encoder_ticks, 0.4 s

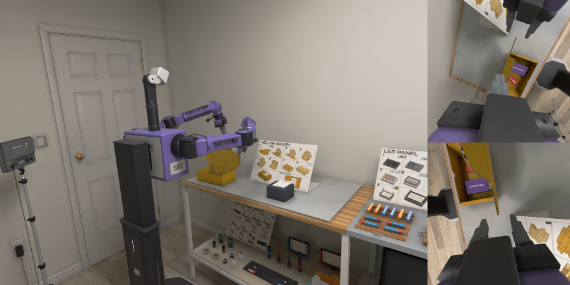R joints 94 42 91 74 -44 -97 -27, 614 -191 228, 6 34 -94, 100 -4 5, 50. L joints 103 1 99 51 -55 -109 2, 618 -53 338, 22 -17 -96, -97 -11 -20, 0. Torso joints 805. Base. Camera -849 -1162 655, 75 63 -20, 63 -78 -6
3118,2521,3084,2894,1547,946,1744,50,3218,2055,3175,2631,1428,813,2068,0,805,0,0,2048

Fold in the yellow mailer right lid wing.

3118,2521,3084,2893,1547,945,1743,50,3196,2056,3187,2624,1378,839,1946,0,805,0,0,2048
